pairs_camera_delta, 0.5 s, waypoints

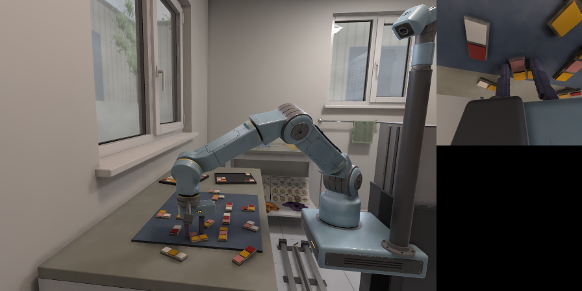R -88 257 716, -2 99 15, 94 -3 33, 32. Base. Camera 386, 1 -99 -15

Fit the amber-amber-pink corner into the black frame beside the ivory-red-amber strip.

position x=+0 y=+0 z=+0 grip=-13 | base forward=+0 left=+0 turn_left=+0.0
